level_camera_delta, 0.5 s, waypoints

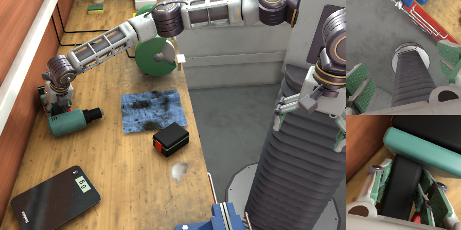R -447 773 881, -37 91 19, 80 21 57, 48. L 290 479 464, 0 100 0, -87 0 49, 112. Camera 807, 0 67 74, 100 0 0

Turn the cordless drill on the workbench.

R522499480501517500490 L499500501500500500500
